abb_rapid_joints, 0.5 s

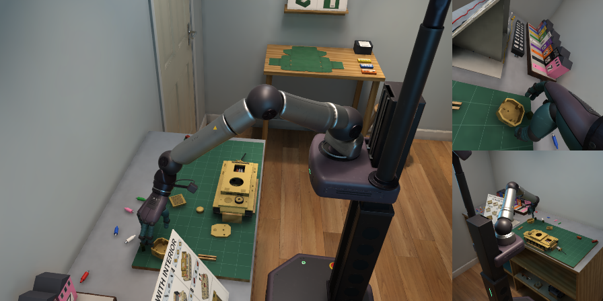R joints -34 64 -22 67 -106 -43 87, 629 330 97, 0 0 -100, 38 93 0, 70, tips 15 4 124, 24 89 125, 6 89 125, -10 40 66, -22 39 59. Torso joints 801. Base. Camera 291 1112 1010, 12 -81 -58, -99 -15 0
MoveAbsJ [-33.9,64.4,-21.7,67.1,-106.3,-43.3,86.7], vmax, fine, tool0;
g_MoveTo 69.6;
Set_thumb [14.6,4.5,124.1];
Set_index [23.9,88.8,125.1];
Set_middle [6.1,89.2,124.8];
Set_ring [-9.6,40.4,65.6];
Set_little [-21.5,39.1,59.2];
Set_torso [800.5];
Set_base [0.0,0.0,0.0];

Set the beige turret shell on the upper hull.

MoveAbsJ [-33.6,66.2,-21.3,66.0,-105.6,-42.8,85.9], vmax, fine, tool0;
Set_thumb [14.8,3.7,123.9];
Set_index [23.8,89.0,125.1];
Set_middle [6.1,89.1,124.6];
Set_ring [-9.7,40.6,65.2];
Set_little [-21.2,39.3,58.5];
Set_base [-0.1,0.0,0.0];
